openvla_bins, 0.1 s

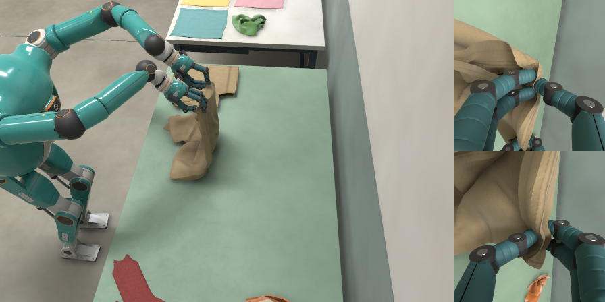R -94 -148 1499, 72 49 48, 69 -42 -59, 0, tips 0 2 140, 12 17 145, -12 15 146. L -80 -250 1565, 72 49 49, 69 -43 -58, 0, tips 0 13 143, 12 -1 144, -12 0 142. Base. Camera 2099, -3 -66 -75

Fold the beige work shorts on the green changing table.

128 128 128 128 128 128 0 128 128 128 128 128 128 128 128 128 128 128 128 128 128 128 0 128 128 128 128 128 128 128 128 128 128 128 128
